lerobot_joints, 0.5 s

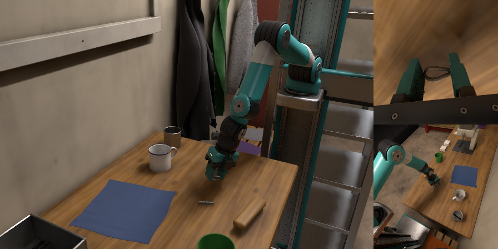R joints 14 58 100 14 15 -70, 690 -281 50, 6 -26 -96, -78 59 -20, 37. Torso joints 826. Camera 1586 52 671, -81 -41 -42, -45 89 2
{"j1.pos": 14.2, "j2.pos": 57.7, "j3.pos": 99.6, "j4.pos": 14.1, "j5.pos": 15.2, "j6.pos": -70.5, "grip.pos": 39, "t1.pos": 825.5}

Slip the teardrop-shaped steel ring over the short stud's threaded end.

{"j1.pos": 3.3, "j2.pos": 63.7, "j3.pos": 88.4, "j4.pos": 27.8, "j5.pos": 13.6, "j6.pos": -110.9, "grip.pos": 29, "t1.pos": 825.5}
